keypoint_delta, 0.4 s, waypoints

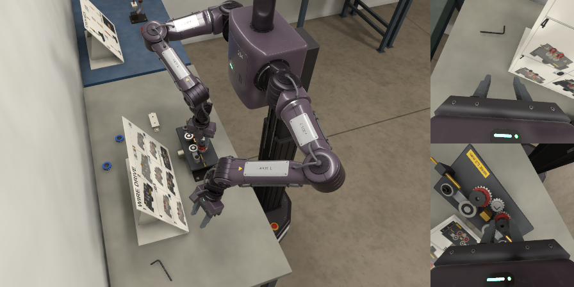R -59 1119 918, 0 100 1, 96 0 -26, 29. L -62 1104 560, -36 90 -24, -56 0 83, 50. Base. Camera 1224, 0 77 63, 100 0 0

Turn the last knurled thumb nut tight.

R500500500486499504515499495 L500500500500500500500500500 B500500500
